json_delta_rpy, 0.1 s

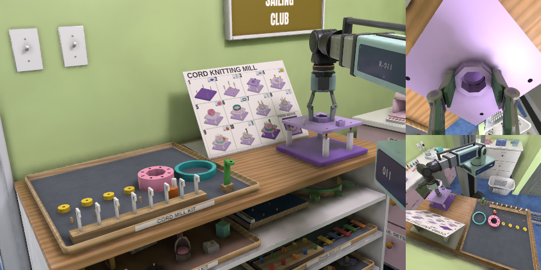R 139 -562 119, 0 0 -100, -97 23 0, 50. Base. Camera 471 619 421, 3 -96 -28, -100 -2 -5

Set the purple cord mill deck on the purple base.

{"arm": {"position": {"x": -0.1, "y": 0.0, "z": -2.3}, "grip": 0.41}}
